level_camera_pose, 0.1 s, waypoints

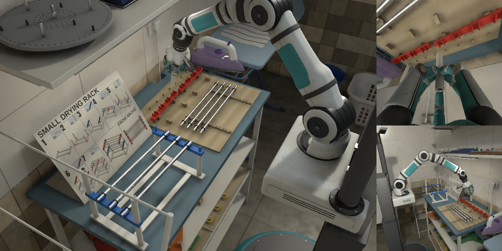R -64 885 1350, -20 93 32, -91 -29 28, 12, tips 0 -12 146, 13 -3 145, 9 11 146, -9 12 146, -12 -5 146. Base. Camera 1921, 0 67 75, 100 0 0
R484721587480593532409471528012t500500500i500500500m500500500r500500500l500500500 B500500500

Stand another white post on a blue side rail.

R482718574481594529407473526000t500516490i479505485m485481484r514481485l522510484
